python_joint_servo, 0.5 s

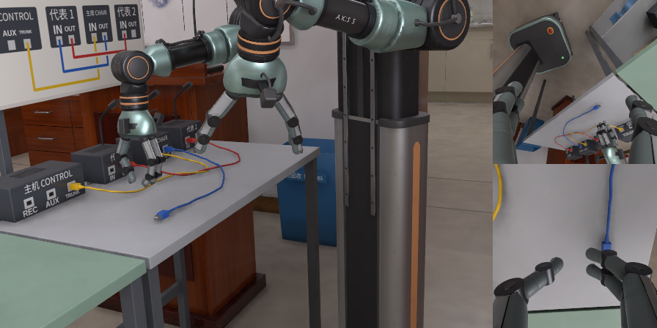R joints -14 3 97 4 -81 -118, 345 -252 862, 4 2 -100, -47 88 0, 28, tips 0 -23 145, 12 22 147, -12 22 146. L joints -14 1 120 24 -108 165, 317 154 999, -7 -36 -93, 93 -36 7, 126, tips 0 75 145, 12 -74 147, -12 -74 147. Torso joints 932. Base. Camera 767 876 1194, -50 -82 -26, -84 53 -6
right.servo_j([-0.239, 0.049, 1.695, 0.064, -1.415, -2.060])
right.gripper.move(0.028)
right.move_thumb(0.000, -0.023, 0.145)
right.move_index(0.012, 0.022, 0.147)
right.move_middle(-0.012, 0.022, 0.146)
left.servo_j([-0.251, 0.022, 2.088, 0.412, -1.885, 2.882])
left.gripper.move(0.126)
left.move_thumb(0.000, 0.075, 0.145)
left.move_index(0.012, -0.074, 0.147)
left.move_middle(-0.012, -0.074, 0.147)
torso.move(0.932)
base.move(0.000, 0.000, 0.000)

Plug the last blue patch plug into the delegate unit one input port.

right.servo_j([-0.228, 0.070, 1.676, 0.091, -1.409, -2.059])
right.move_thumb(0.000, -0.024, 0.145)
right.move_middle(-0.012, 0.023, 0.146)
left.servo_j([-0.239, -0.018, 2.079, 0.365, -1.900, 2.864])
base.move(-0.027, 0.053, -0.001)
